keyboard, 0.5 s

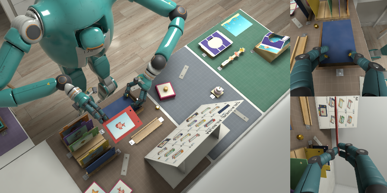R -119 1030 469, 75 22 -63, 15 -98 -16, 0, tips 0 -7 144, 12 6 146, -12 6 146. L 0 1150 639, -53 70 -48, -58 11 81, 57, tips 0 38 146, 12 -33 146, -12 -40 147. Base. Camera 2016, 5 87 50, 100 -6 0

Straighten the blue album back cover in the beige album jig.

L> d4 f1 w3 i1 l2 x15 thumb 0 -1 1 index 0 0 1 middle 0 -2 0
